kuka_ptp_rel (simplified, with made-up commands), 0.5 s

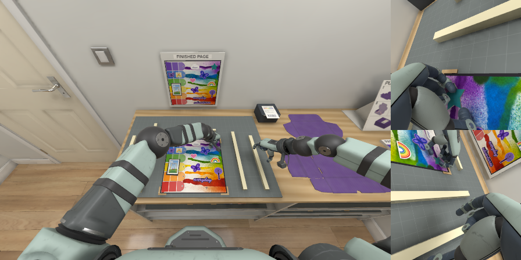R joints 122 72 38 111 31 0 -88, 471 -315 102, -1 0 -100, 84 54 -1, 48, tips 13 -2 104, 12 81 104, 5 37 62, -8 34 55. L joints 91 -16 39 50 22 -10 -43, 578 -108 12, -8 6 -100, -76 64 10, 16, tips 14 -19 91, 14 -59 91, 5 -36 62, -8 -34 56. Torso joints 773. Base. Head 0 50. Camera 131 -3 683, 64 0 -76, 0 -100 0

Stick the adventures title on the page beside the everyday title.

R: PTP_REL {A1 -0.01, A2 0.06, A3 -0.04, A4 0.13, A5 -0.05, A6 0.14, A7 -0.03}
L: PTP_REL {A1 4.42, A2 7.95, A3 6.32, A4 9.57, A5 5.86, A6 9.96, A7 4.56}
L: GRIP(19.4)
L: SET_thumb({thumb_x 0.1, thumb_y 1.9, thumb_z 0.0})
L: SET_index({index_x -0.7, index_y -1.9, index_z 0.2})
